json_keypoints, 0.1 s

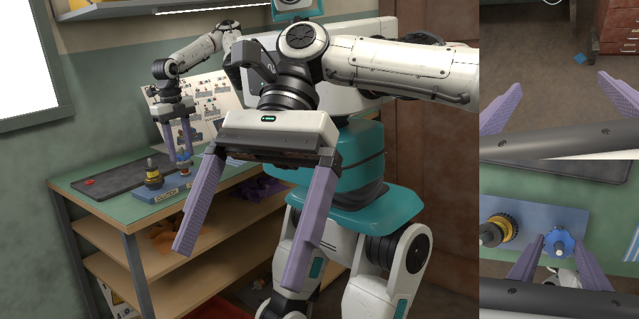R 185 -430 92, 0 0 -100, -99 -11 0, 51. L 511 319 210, 69 20 -69, 29 -96 0, 128. Base. Camera 687 615 429, -53 -78 -31, -79 59 -14
{"right": {"points": [185.4, -430.5, 211.7, 220.7, -426.2, 91.7, 150.1, -434.0, 91.7]}, "left": {"points": [427.9, 294.3, 293.8, 531.9, 247.9, 210.7, 489.5, 389.7, 210.2]}, "base": [0.0, 0.0, 0.000]}

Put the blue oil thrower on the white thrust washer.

{"right": {"points": [185.4, -430.4, 209.7, 217.8, -426.5, 89.7, 153.0, -433.7, 89.7]}}
